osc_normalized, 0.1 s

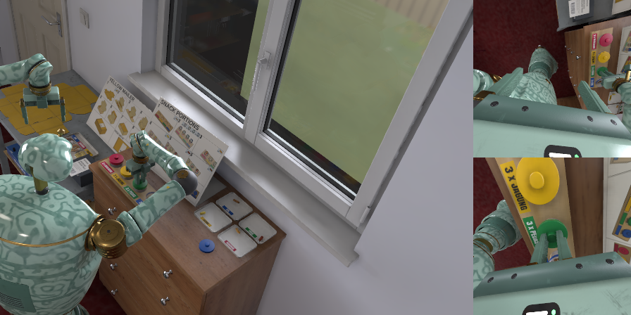R 500 -120 1021, 0 0 -100, 89 -46 0, 18. L 338 175 1331, 0 0 -100, 61 -79 0, 110. Base. Camera -742 -743 2404, 74 15 -65, 32 -93 16

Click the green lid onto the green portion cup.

[-0.001, -0.001, -0.013, -0.001, 0.007, 0.001, 0.82, 0.000, 0.000, 0.000, 0.000, 0.000, 0.000, -1.00, 0.000, 0.000, 0.000]
